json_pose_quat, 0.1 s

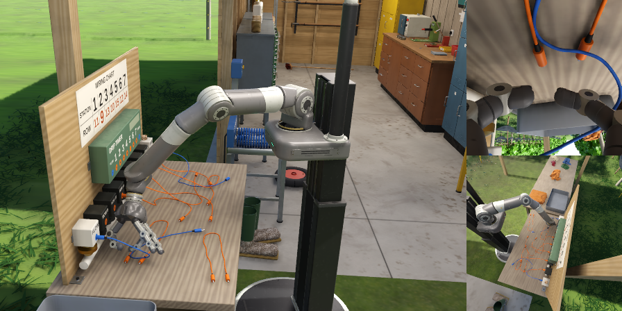R 735 290 53, 18 56 -81, -89 44 10, 22, tips 0 -24 158, 30 124 157, 0 22 160, -30 124 157. Base. Camera 589 1739 1005, -15 -91 -38, -99 15 3
{"arm": {"position": [0.735, 0.290, 0.053], "rotation": [0.235, -0.489, 0.815, 0.203], "gripper": 0.022, "thumb": [0.000, -0.024, 0.158], "index": [0.030, 0.124, 0.157], "middle": [0.000, 0.022, 0.160], "ring": [-0.030, 0.124, 0.157]}, "base": [0.000, 0.000, 0.000]}

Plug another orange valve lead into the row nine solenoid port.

{"arm": {"position": [0.735, 0.290, 0.031], "rotation": [0.237, -0.488, 0.815, 0.203], "index": [0.030, 0.124, 0.158]}}
